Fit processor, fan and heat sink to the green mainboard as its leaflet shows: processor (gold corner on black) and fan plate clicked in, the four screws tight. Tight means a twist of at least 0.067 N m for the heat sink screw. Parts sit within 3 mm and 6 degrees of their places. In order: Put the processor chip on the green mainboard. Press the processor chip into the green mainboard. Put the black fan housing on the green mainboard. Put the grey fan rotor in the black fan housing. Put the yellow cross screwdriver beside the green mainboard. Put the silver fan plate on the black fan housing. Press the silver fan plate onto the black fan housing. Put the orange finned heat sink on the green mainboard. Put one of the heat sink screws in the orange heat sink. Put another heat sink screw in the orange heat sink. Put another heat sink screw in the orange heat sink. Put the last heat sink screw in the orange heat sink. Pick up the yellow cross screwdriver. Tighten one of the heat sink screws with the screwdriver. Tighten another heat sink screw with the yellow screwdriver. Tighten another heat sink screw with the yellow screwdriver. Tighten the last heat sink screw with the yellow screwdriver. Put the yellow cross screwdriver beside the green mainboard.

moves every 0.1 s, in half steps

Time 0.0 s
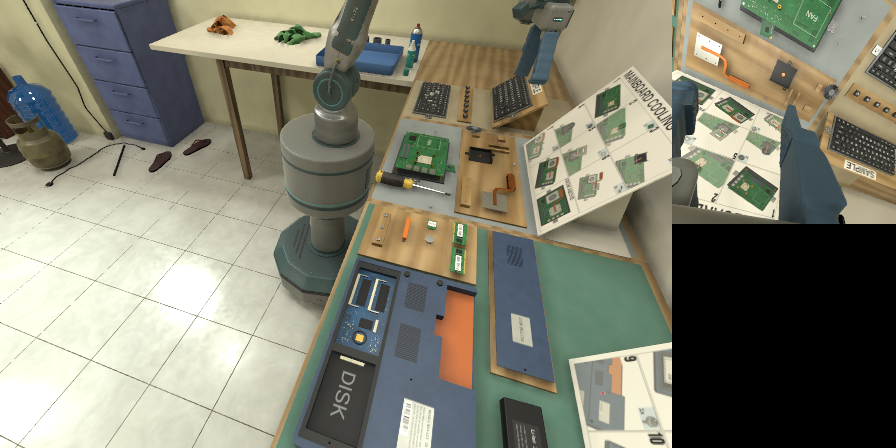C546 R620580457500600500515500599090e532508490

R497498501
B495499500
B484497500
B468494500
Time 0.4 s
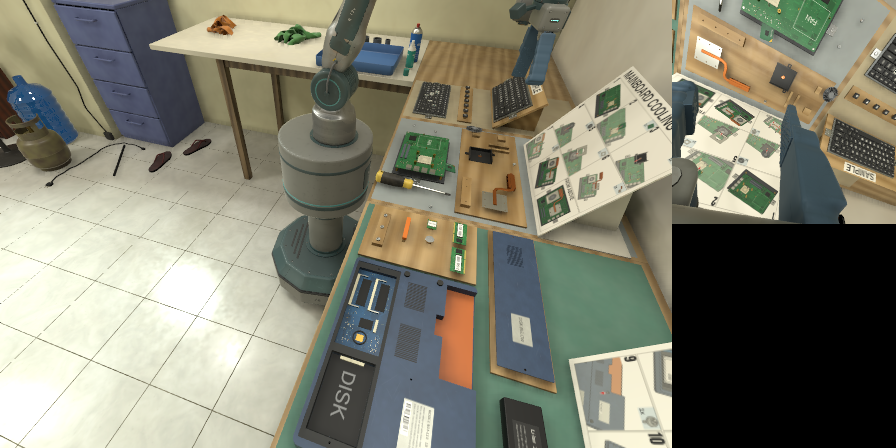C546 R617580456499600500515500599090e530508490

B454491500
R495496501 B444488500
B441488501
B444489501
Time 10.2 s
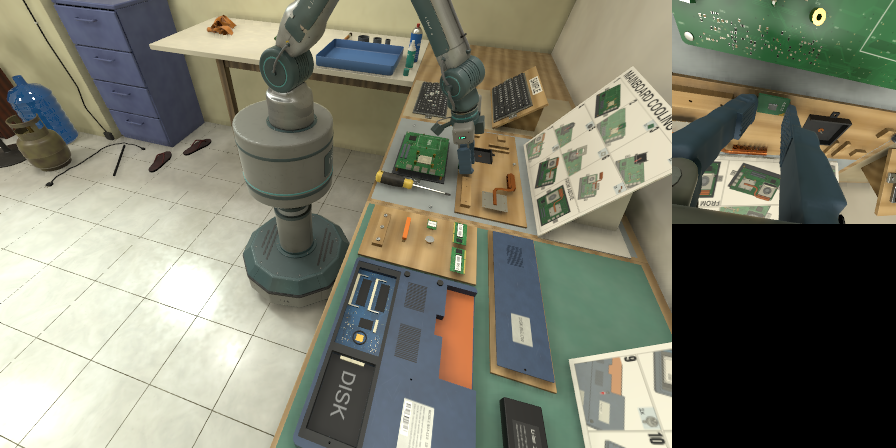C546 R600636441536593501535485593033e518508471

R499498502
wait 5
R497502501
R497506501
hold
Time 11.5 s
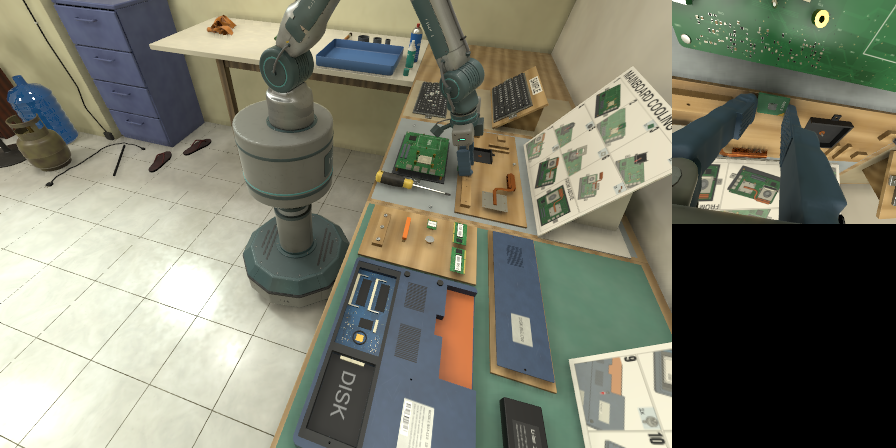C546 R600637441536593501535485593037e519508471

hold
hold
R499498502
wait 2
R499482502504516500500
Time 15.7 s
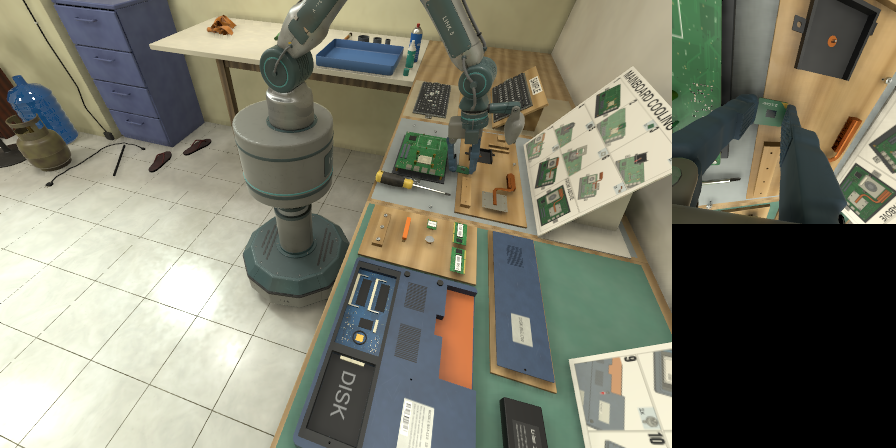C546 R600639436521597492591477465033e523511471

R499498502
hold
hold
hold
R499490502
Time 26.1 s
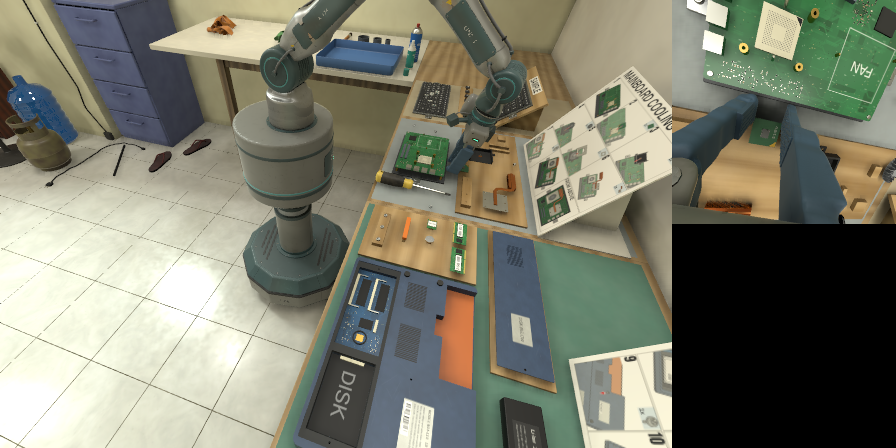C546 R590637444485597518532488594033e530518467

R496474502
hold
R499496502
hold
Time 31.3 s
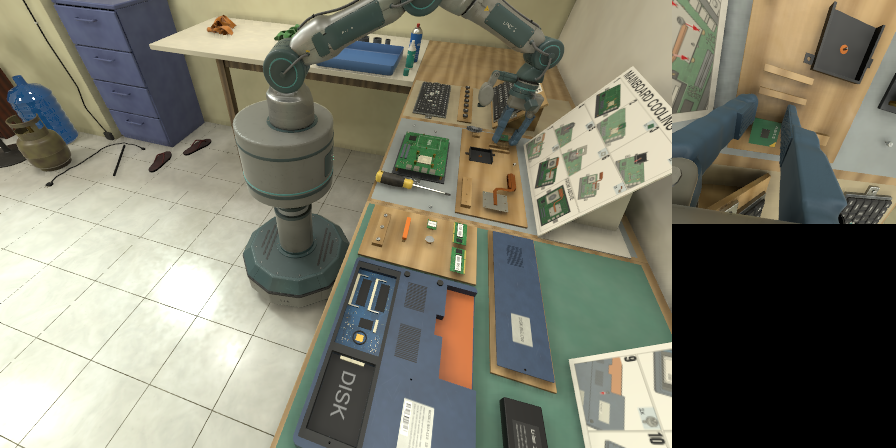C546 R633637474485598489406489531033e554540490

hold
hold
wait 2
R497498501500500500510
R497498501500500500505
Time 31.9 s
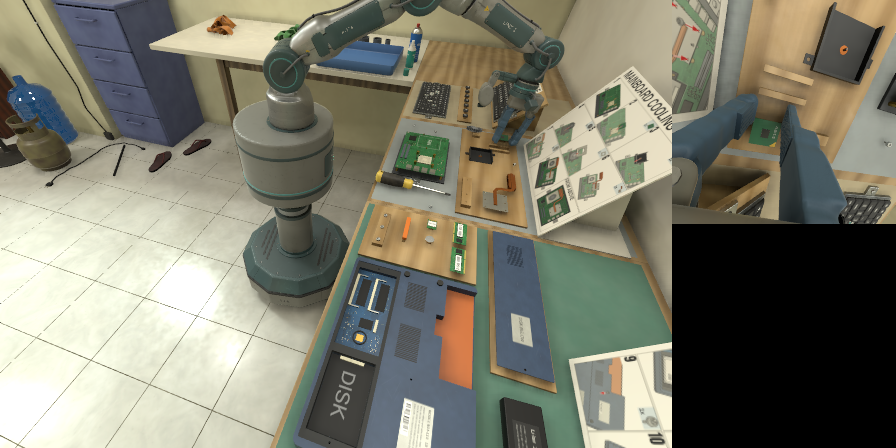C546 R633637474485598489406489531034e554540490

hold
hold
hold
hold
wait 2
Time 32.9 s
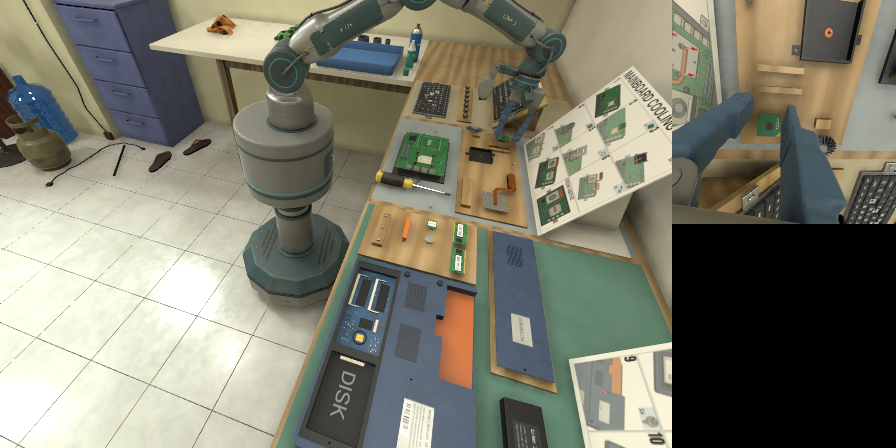C546 R634632476490599495418495557038e551536490

R520482524512610484500
R521484527515614486500
R522488530520614491500
R522492530520610494500
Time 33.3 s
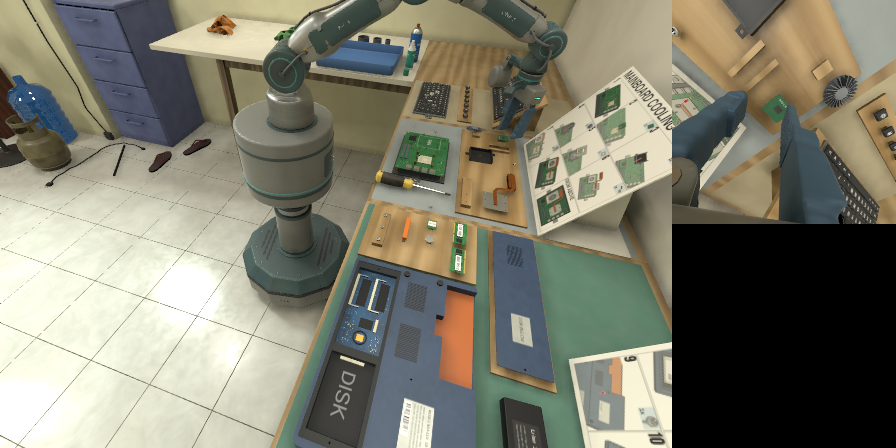C546 R639630481500600508481492598045e550533488

R515506521519592500500
R505518510514570504500
R499516502510538503500
hold
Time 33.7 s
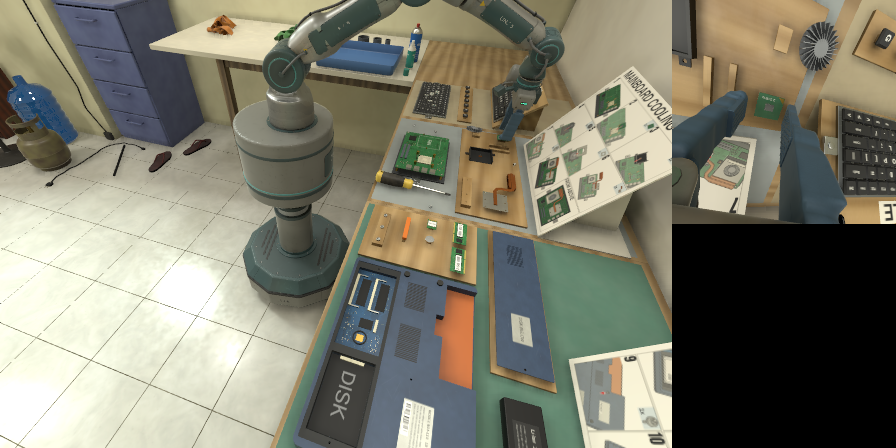C546 R641632484505599516531483593045e550534487

hold
hold
hold
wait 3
R502510501498502499494
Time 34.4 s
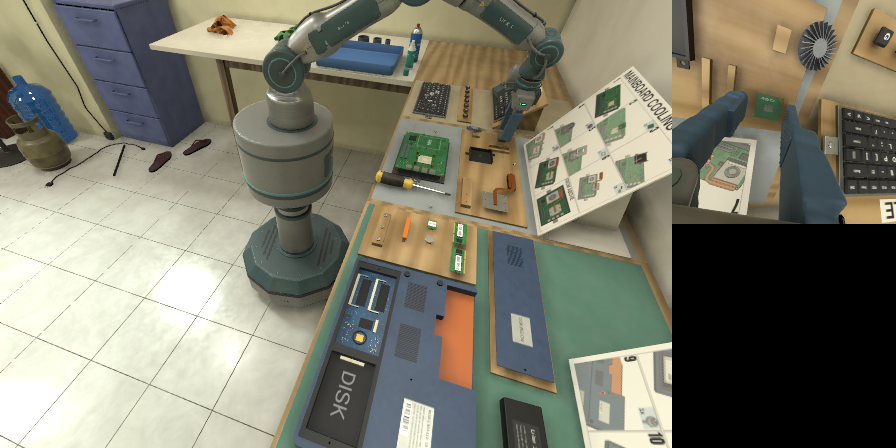C546 R641632484505598517531482593045e550534486

R502520501
R501522503499502502500
R499514502
R498508499
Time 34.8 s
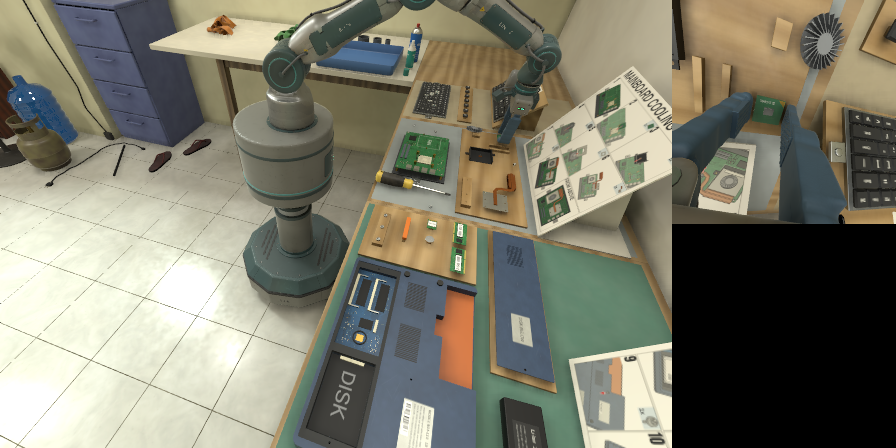C546 R642636484505599516533483593039e551536487

R497506498
hold
hold
R498498499
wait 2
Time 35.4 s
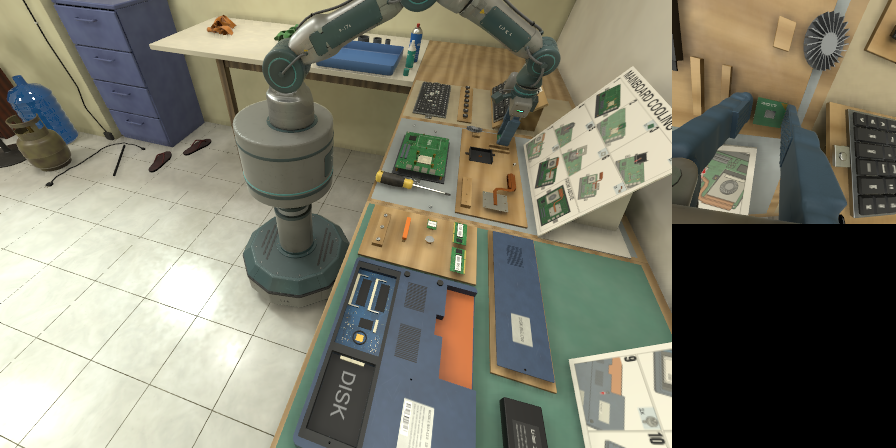C546 R641638484505599516532483593039e551537486

R497496501500500500491
hold
hold
hold
hold
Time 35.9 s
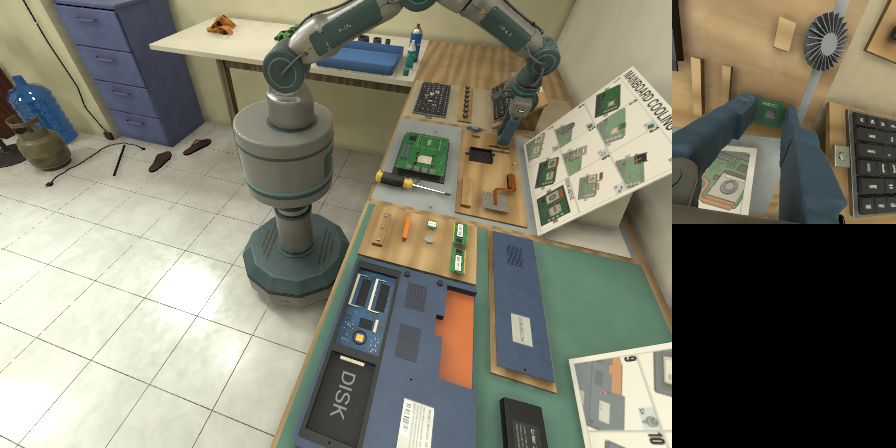C546 R641637484505599516532483593034e551537486

R497498501500500500496
hold
hold
R500488500
R500480500
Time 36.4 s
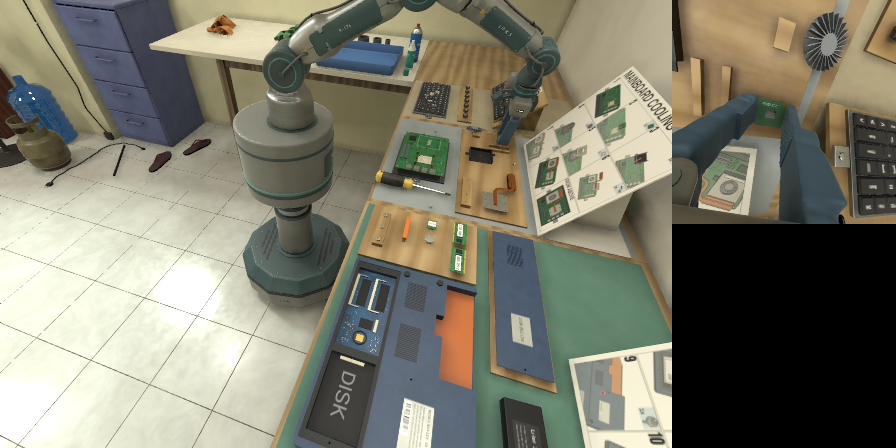C546 R641637484504599516532483593033e551537486

R498472499
R496472500
R497480501
hold
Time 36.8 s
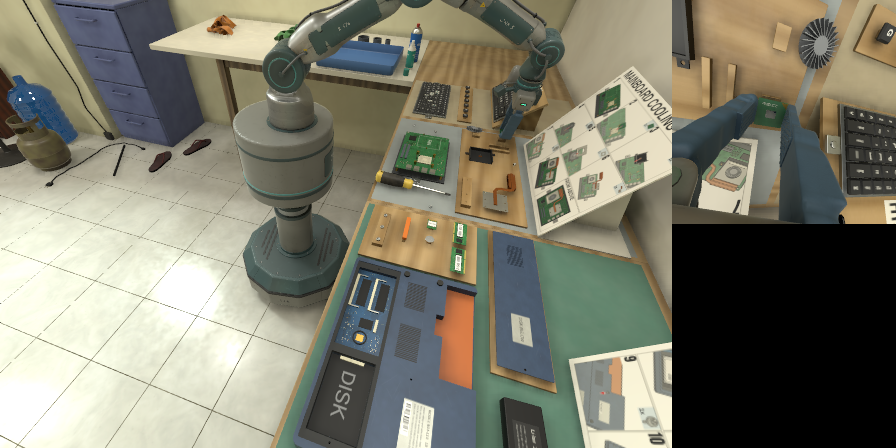C546 R641632484505599516532483593033e550535486

hold
hold
R497496501
hold
hold
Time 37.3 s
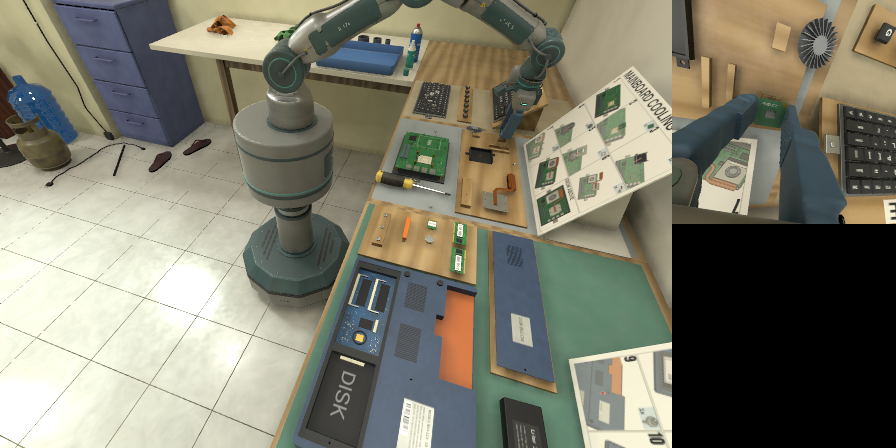C546 R641632484504599516532483593033e550535487

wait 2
R482478491
R460460481
R432458466499500497500
R410478455
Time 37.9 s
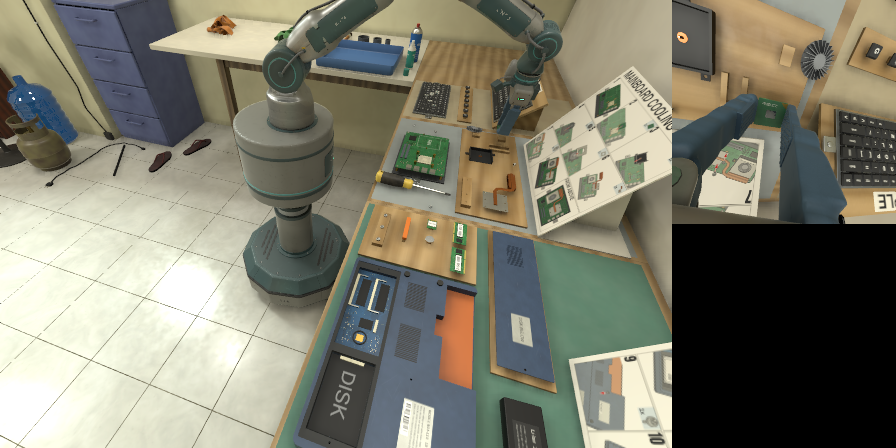C546 R635627480505599516532483593033e544527485

R399492451
R397496450
R397498450497500501500
R398498448
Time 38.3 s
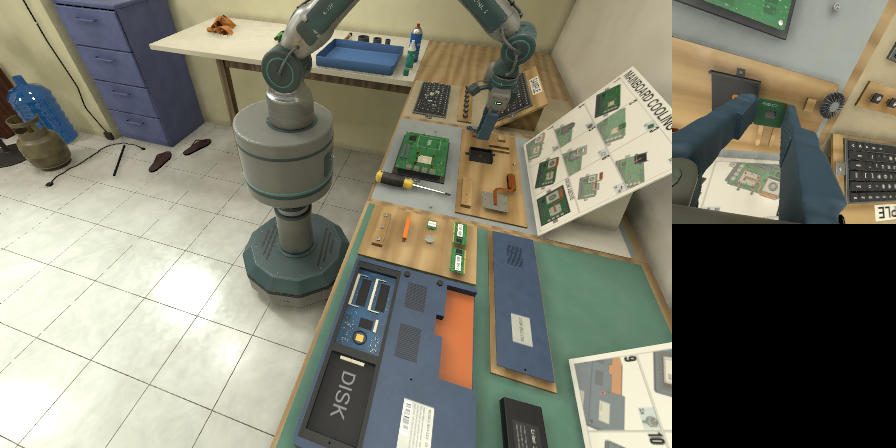C546 R615627470506599516532483593033e531514482

R397498450
R397498450
R397498450497500501500
R399498451
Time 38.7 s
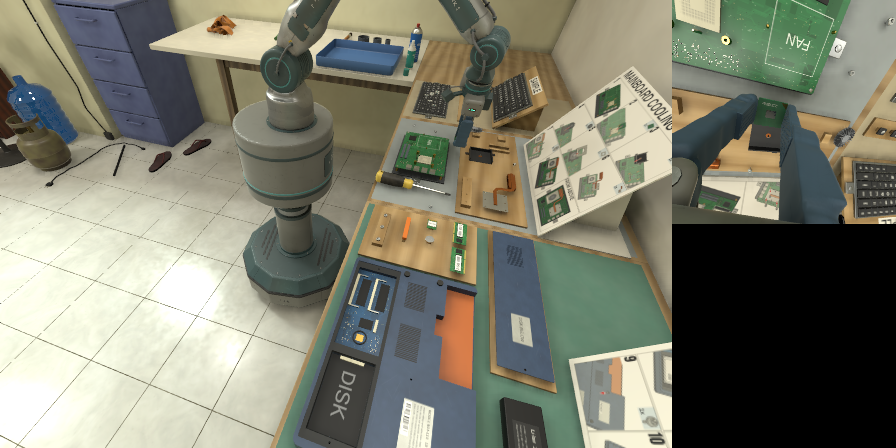C546 R595627460507599515532484593033e519506478

R399498451
R402500453
R412502456
R427508465
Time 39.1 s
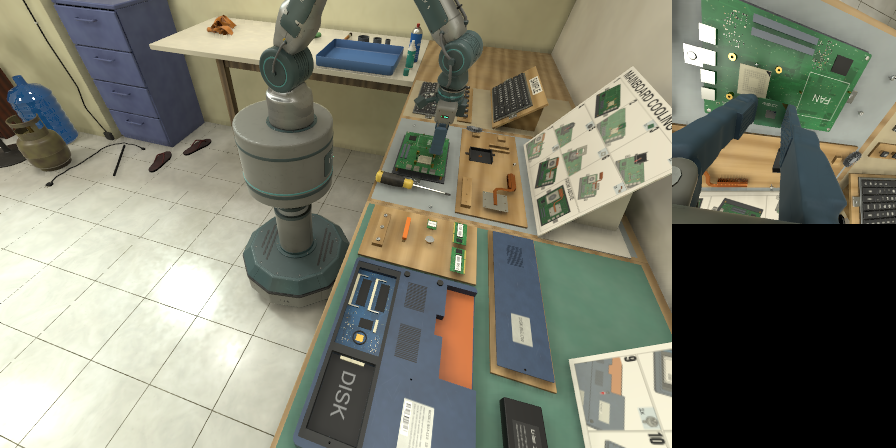C546 R576627451507599515532484593033e508501476

R452516478497500501500
R477522491
R492516498
hold
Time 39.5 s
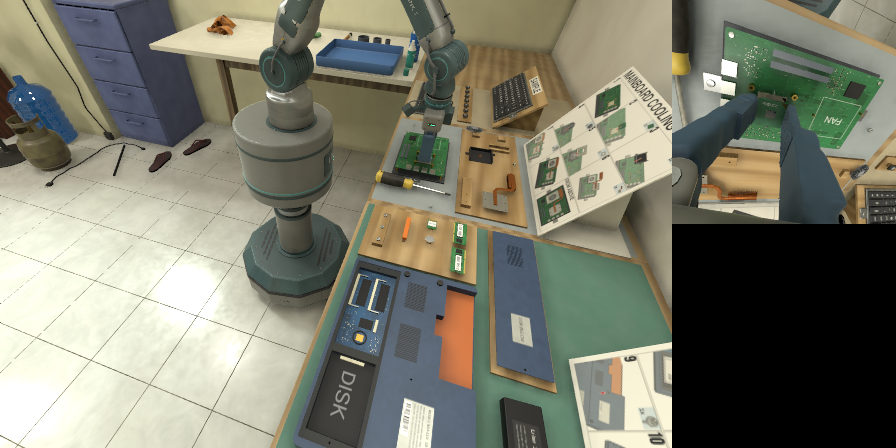C546 R569631448507599514532485593033e507501474

hold
hold
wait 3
R501498503
hold
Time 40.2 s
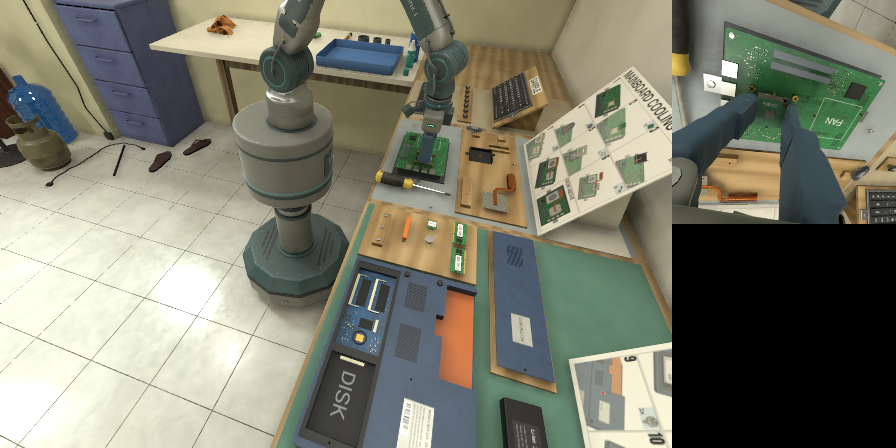C546 R569631447507599514532485593033e507501474

hold
hold
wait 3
R499504502502500501500
R497508501
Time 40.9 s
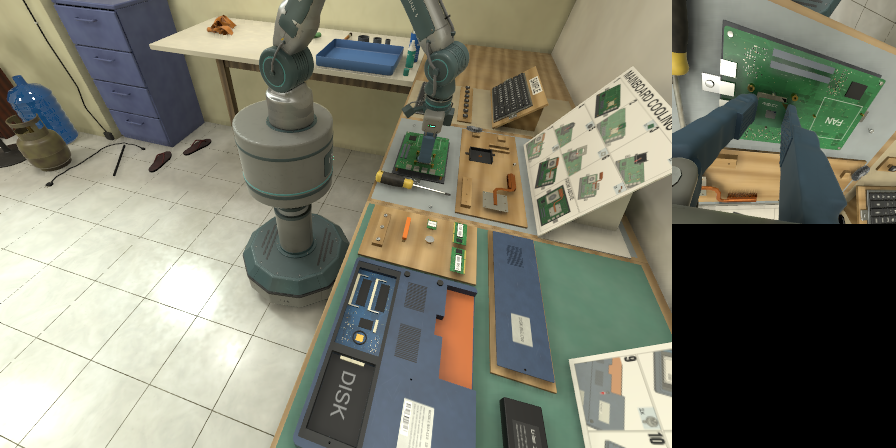C546 R570632448507599514532484593033e507501474

R497510501
R497508501
R499504502
hold
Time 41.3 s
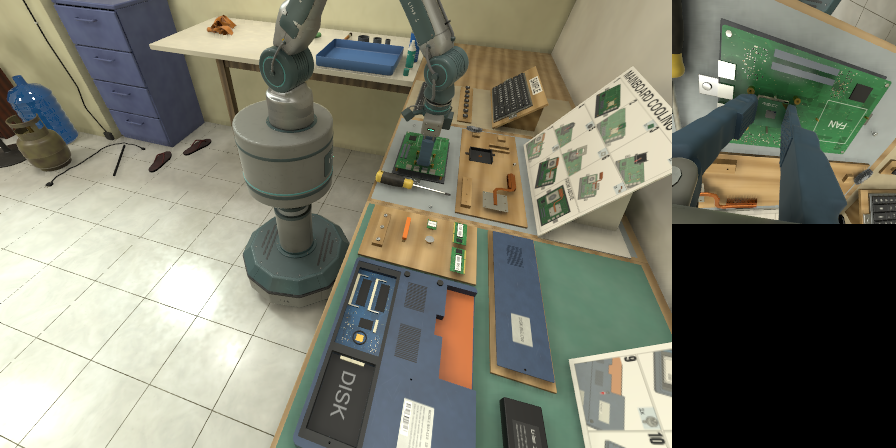C546 R569634447506599514532484593033e509502473

hold
hold
R499498502500500500510
R499498502500500500504
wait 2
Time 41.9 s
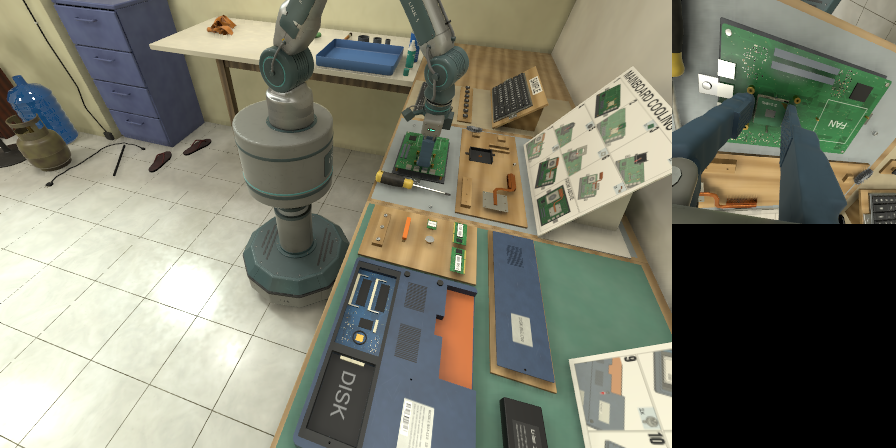C546 R570634447506599515532484593037e509502473

hold
hold
R498488503
R500480504
R500472504
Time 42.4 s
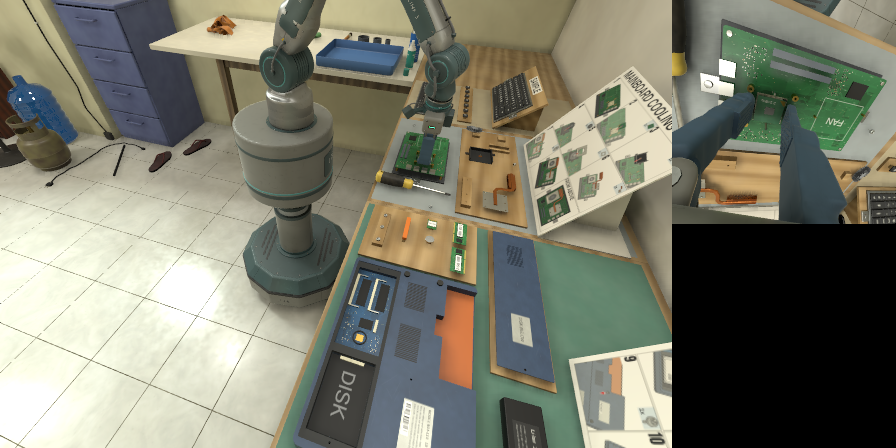C546 R570632448506599514532484593037e508501474

R498472503
R498480503
hold
hold
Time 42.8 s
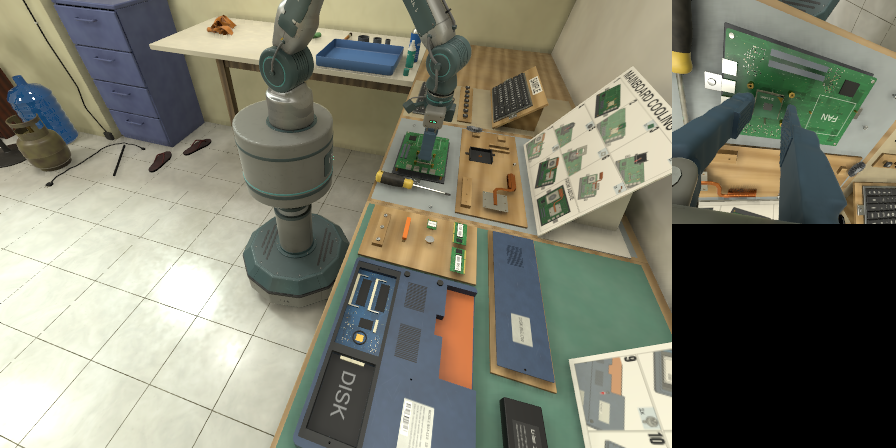C546 R570629448506599514532484593037e506500475

hold
hold
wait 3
R493500484490500505500
R489502468479500508500
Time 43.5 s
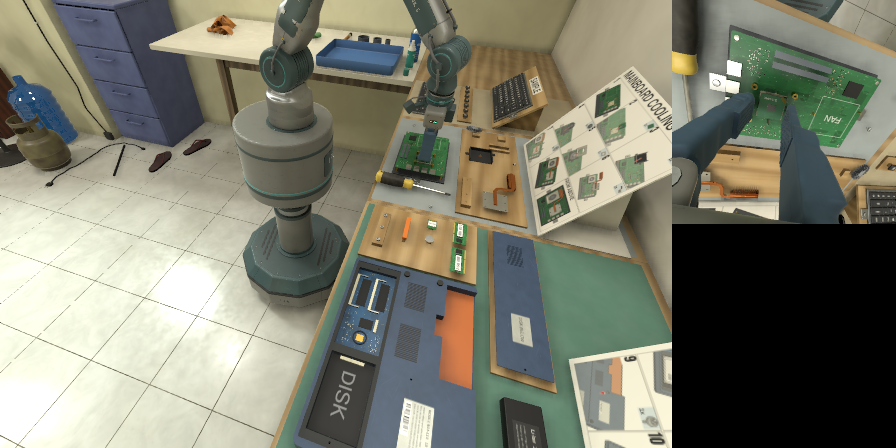C546 R569629446504599510533489594037e506500475

R490506466478498510500
R493510477484498507500
R495514490491500504500
R497516498
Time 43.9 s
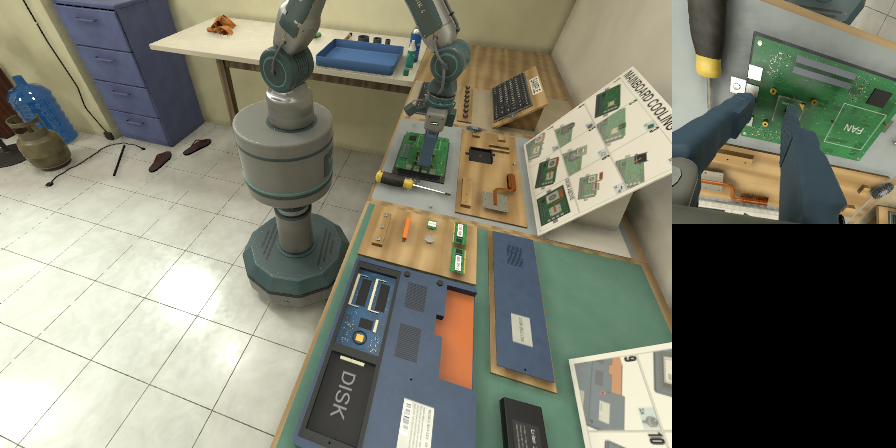C546 R568632442500600501533499595037e508501475

R497512501
R499510502
R499508502
R498510503
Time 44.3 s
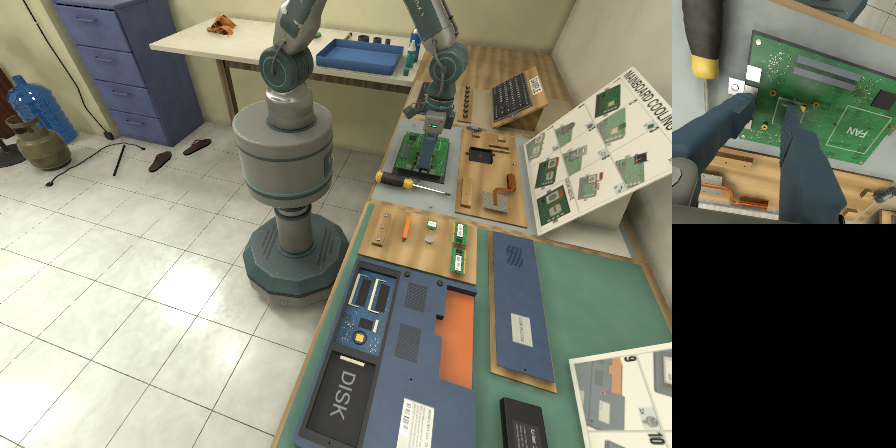C546 R568633442500600501533499595037e509502475

R499510502
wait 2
R499496502
R499484502
R497474501
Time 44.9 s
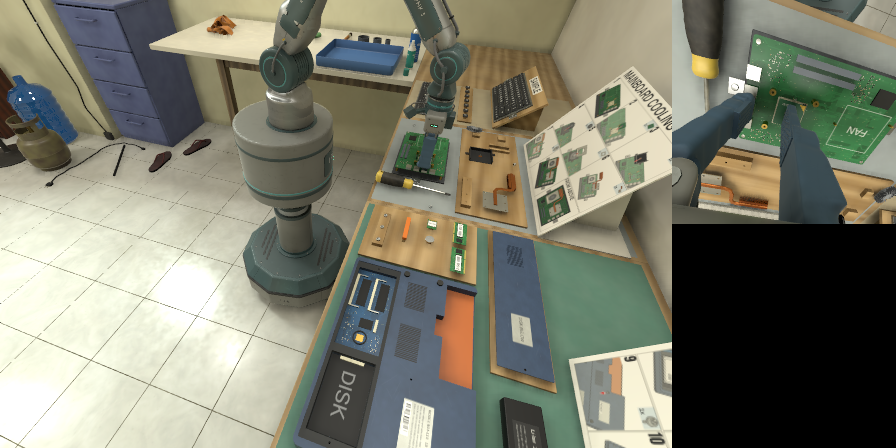C546 R568633442500600501533499595037e509502475

R496472502
R496480502
hold
hold
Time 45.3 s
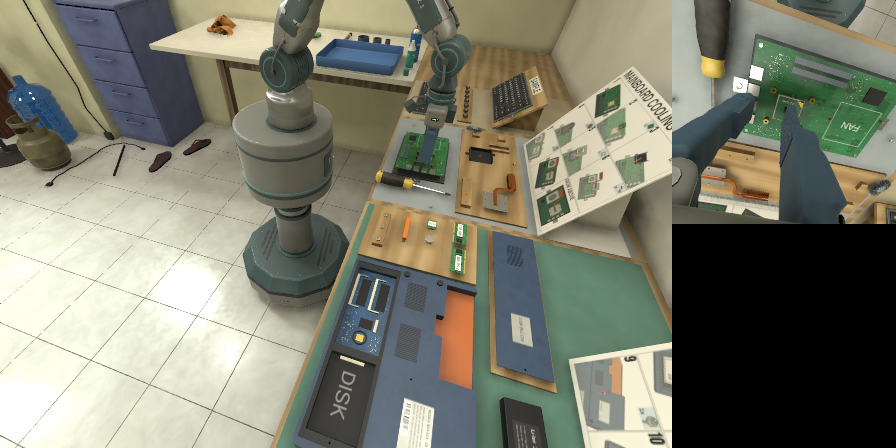C546 R568629442500600501533499595037e507500476

hold
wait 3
R513490506499482502500
R530482511496460502500
R557484518496432507500
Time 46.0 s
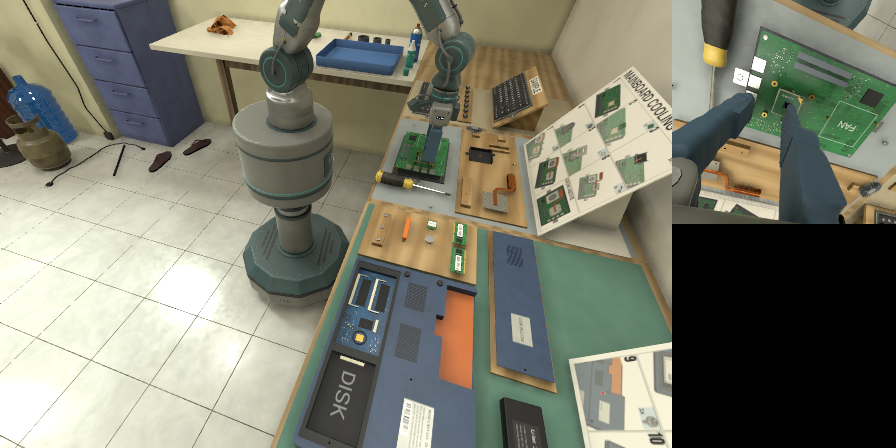C546 R570627442499600500521500598037e508500477

R573492526495414509540
R590500529495404511500
R594500531494402513500
R592502530493404515500
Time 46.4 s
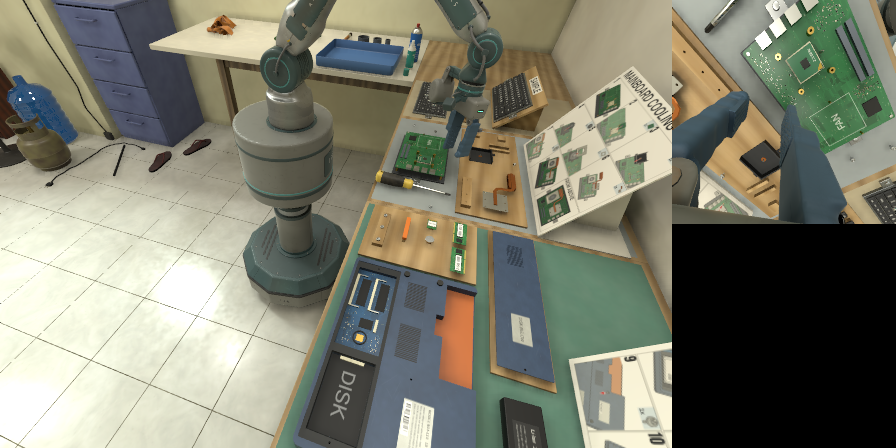C546 R587627447493600494459502591054e520507479

R586502528495408516500
R570506524497412517500
R555510517498418520500
R532518510499432521500
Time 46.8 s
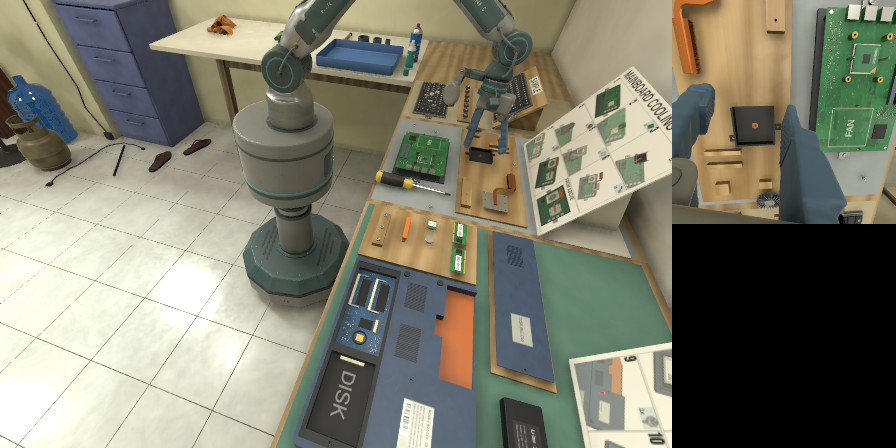C546 R602629452487598486414496550077e532515482

R513522506501452517500
R499516502501474510500
hold
hold
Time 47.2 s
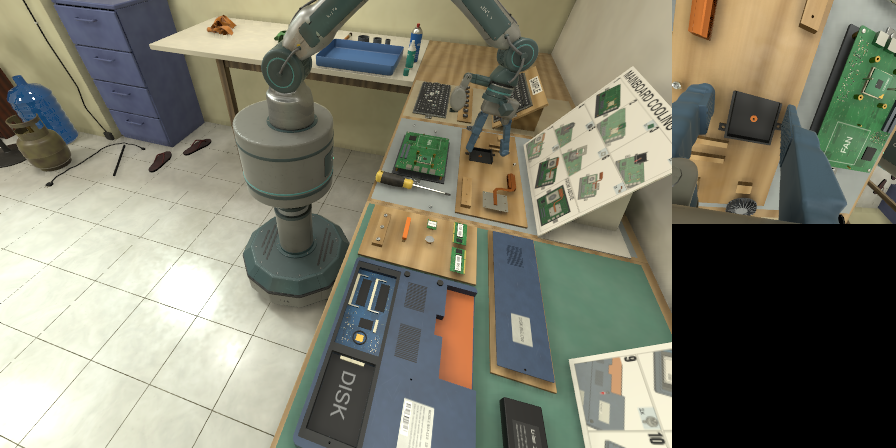C546 R604632452482597483405487529077e537519482

hold
hold
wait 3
R500508500500502500494
R500518500497502501500
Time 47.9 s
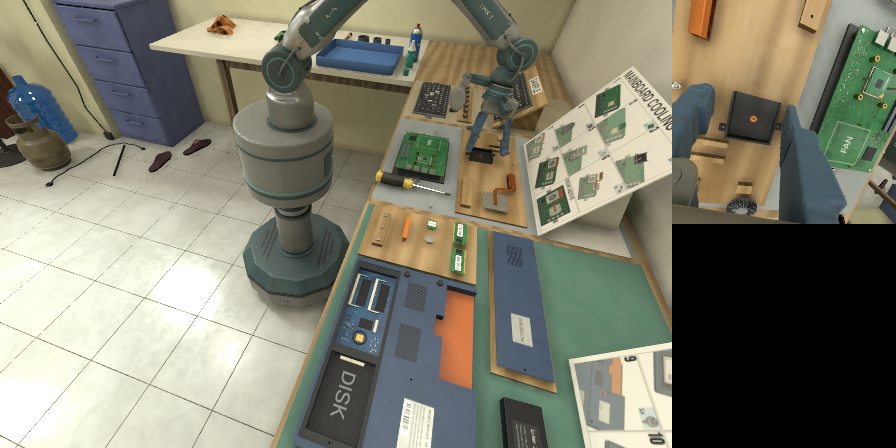C546 R604632452482597483405488530077e537519482

R500522500
R499516502
R500508500
R500506500
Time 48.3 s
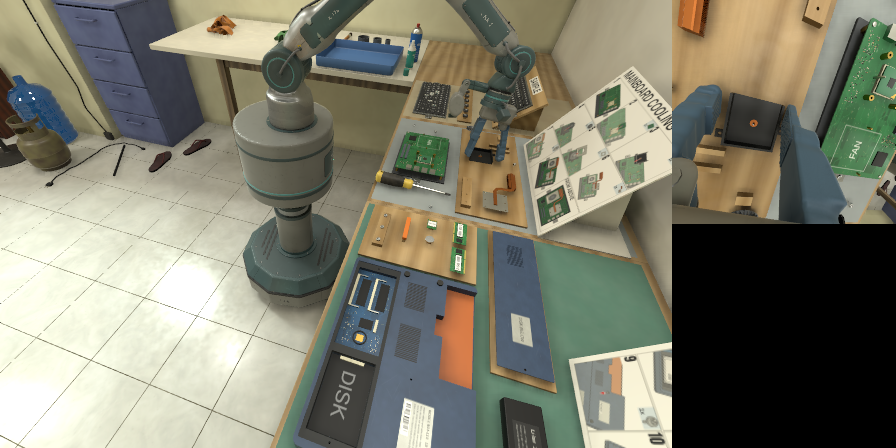C546 R604636452482597482405488530071e539521482

hold
R500500500
hold
hold
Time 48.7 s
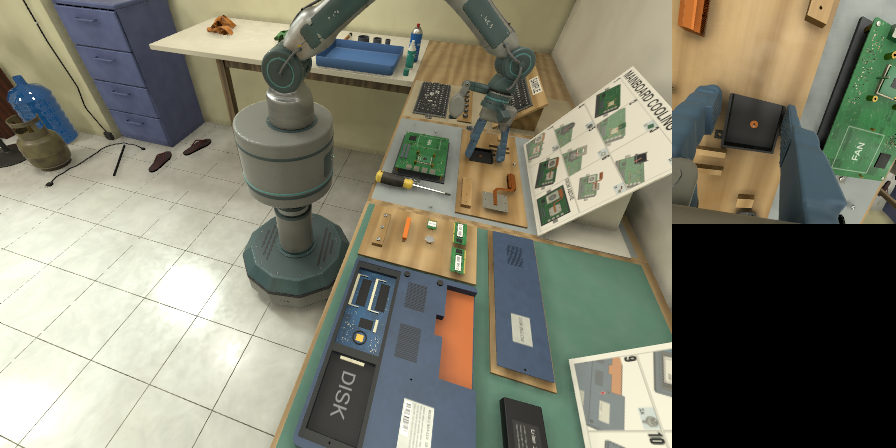C546 R605637452482597482405488530071e539522482

hold
hold
R497498501500502500488
hold
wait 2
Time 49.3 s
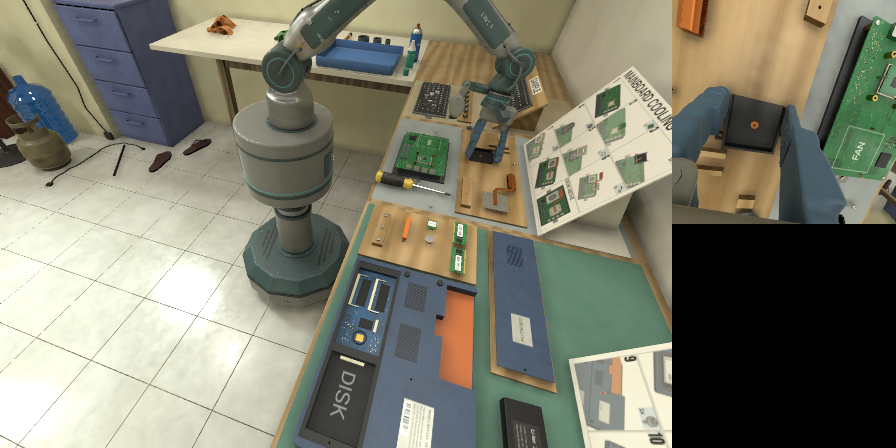C546 R605637452482597482406488531064e539522482

R499496502500498500492
hold
hold
R497498501
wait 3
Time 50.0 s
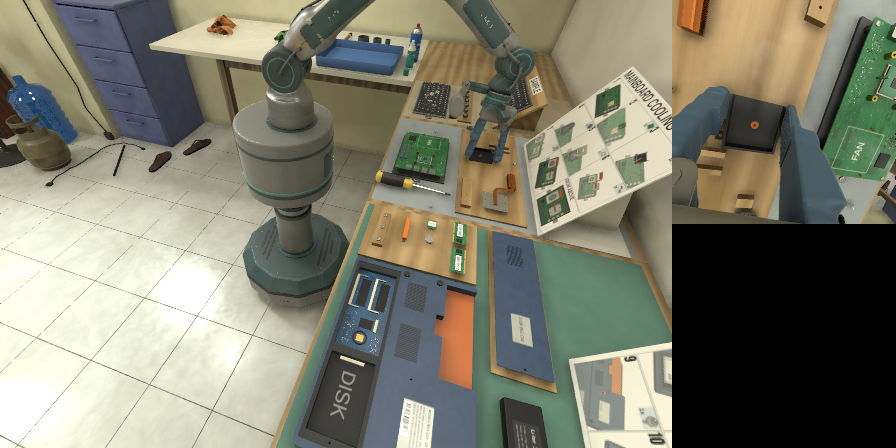C546 R605637452482597482405488530064e539522482

R499488502
R499480502
R499472502
R497472501
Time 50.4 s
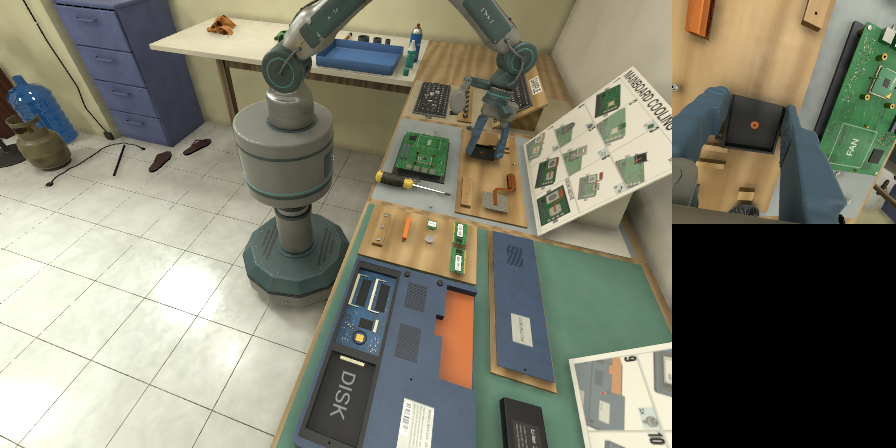C546 R605633452482597482405488530064e538521482

R497480501
R497490501
hold
hold
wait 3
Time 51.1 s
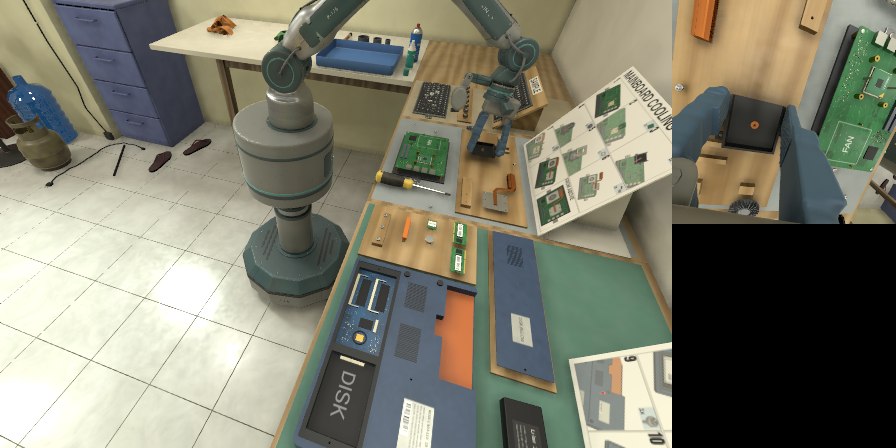C546 R605632452482597482405488530064e537520482

hold
R486488503502480497500
R473476507505454496500
R448470513506422494500
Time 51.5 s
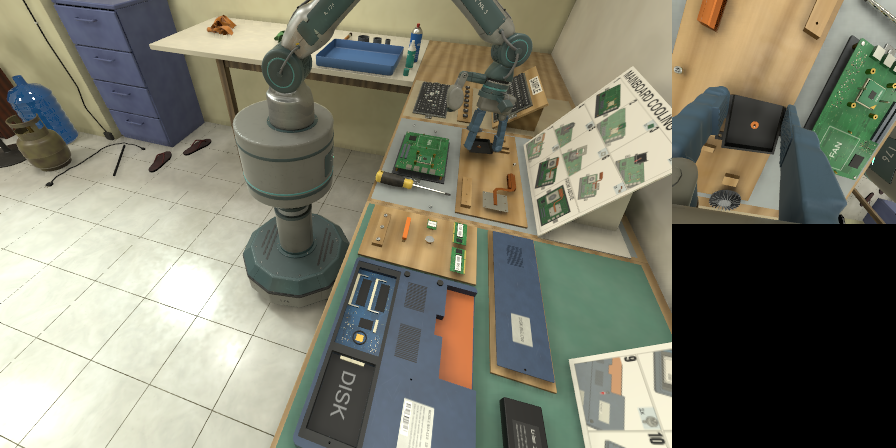C546 R601629453487597481401489510064e533516483

R430474516505402496500
R418480520500392496500
R418482520498390496500
R428490519493390496500
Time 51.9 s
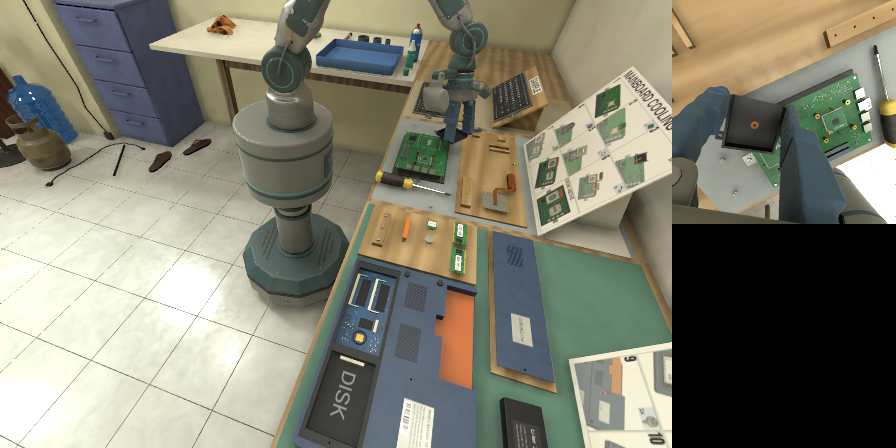C546 R586626457507597479421492440064e514502487

R444498515491394495500
R466510510490412497500
R485518505491436499500
R496516502495466501500
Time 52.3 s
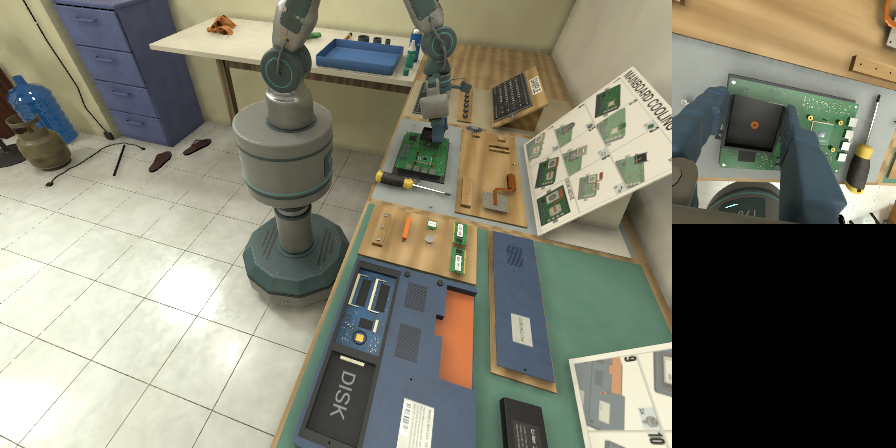C546 R580629458520596480464489407064e505497489

hold
hold
hold
hold
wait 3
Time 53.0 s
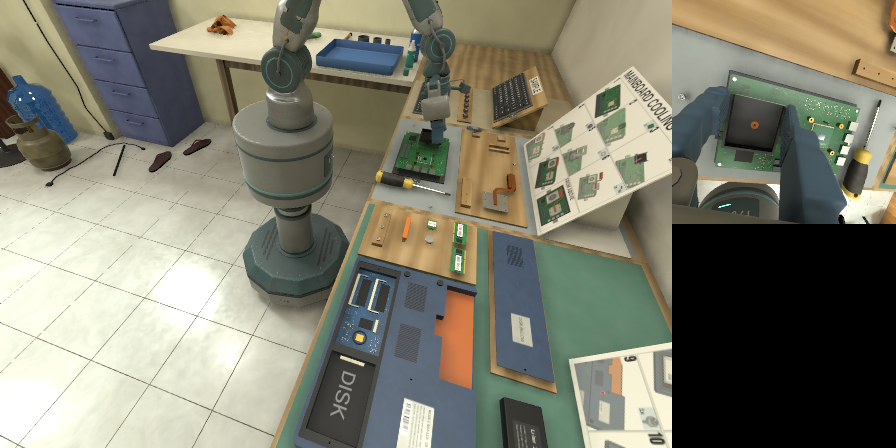C546 R580629458520596481466488407064e505497488

R498502499499498497500
R496508500
R496510500
R497508501
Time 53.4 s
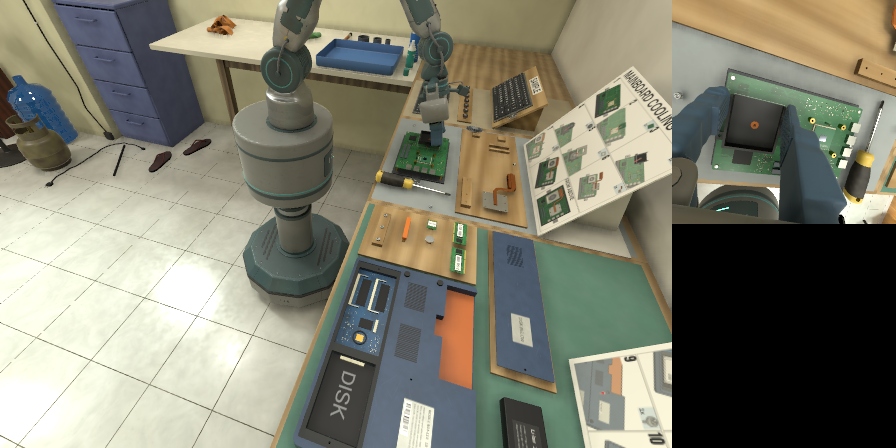C546 R580631458521596481466489407064e505497488

hold
R497500501
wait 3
R497500501
R497504501
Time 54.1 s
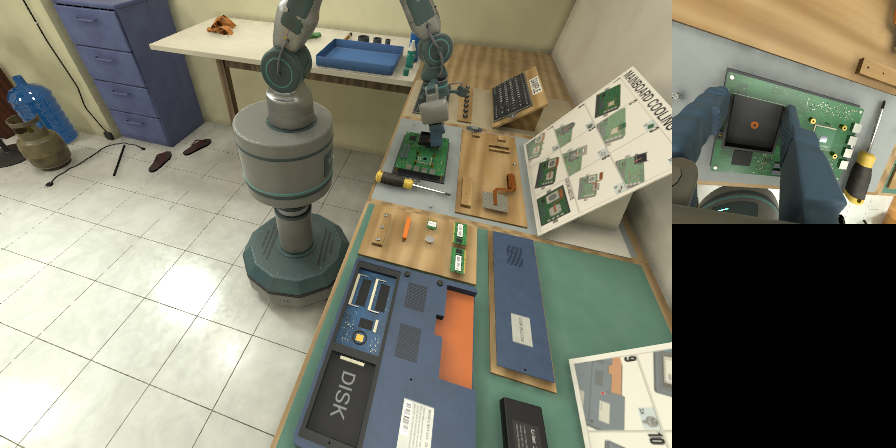C546 R580631458521596481466488407064e506498488

R497506501
R500504500
hold
hold
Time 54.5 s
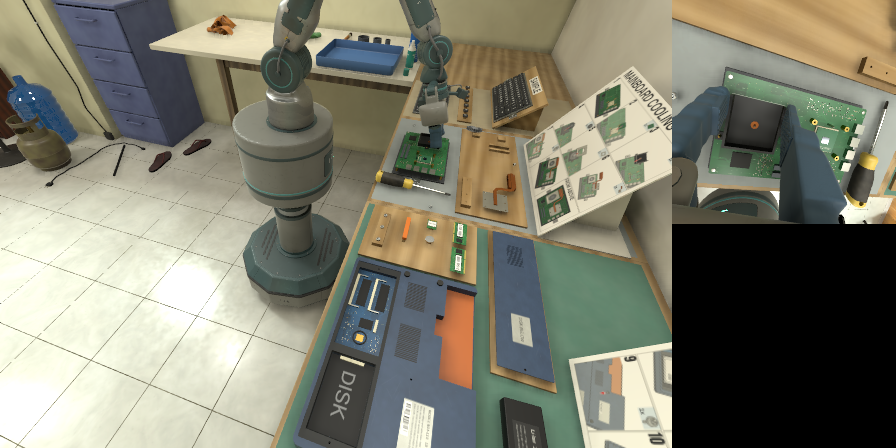C546 R580633458521596481466488407064e507498488

hold
R497498501500500500510
R497498501500500500506
hold
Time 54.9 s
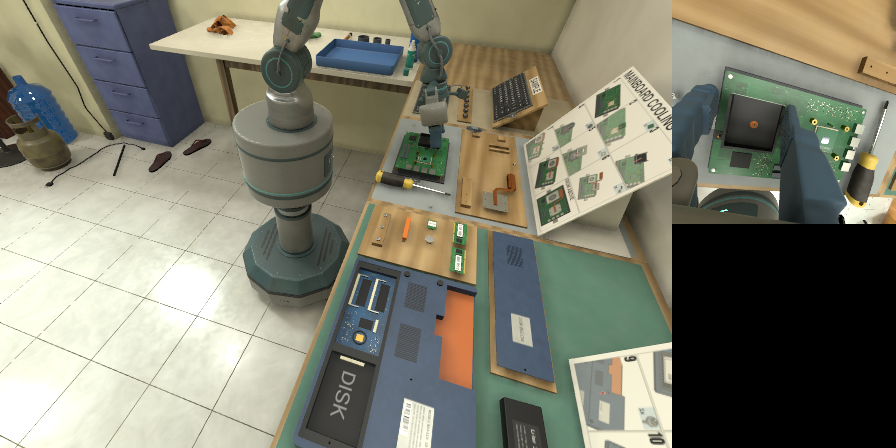C546 R579633458521596481466488407073e507498487

R499498502
hold
hold
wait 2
R498490499
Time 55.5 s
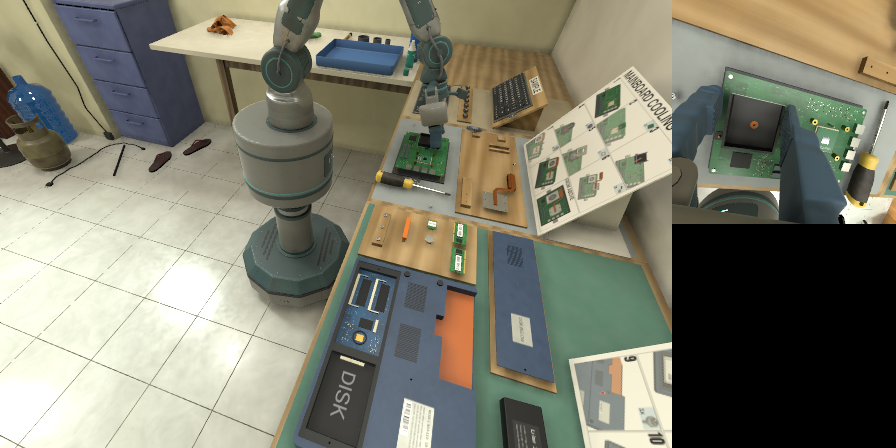C546 R580633458521596481466488406070e507498488

R497480498
R497472498
R498472499
R498480499
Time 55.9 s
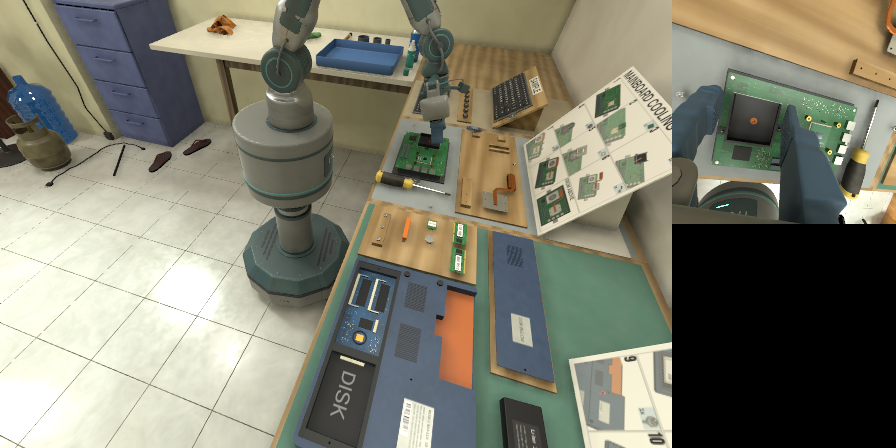C546 R579628458521596481466489406070e504497488

hold
R497498501
hold
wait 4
R518500520499524502492
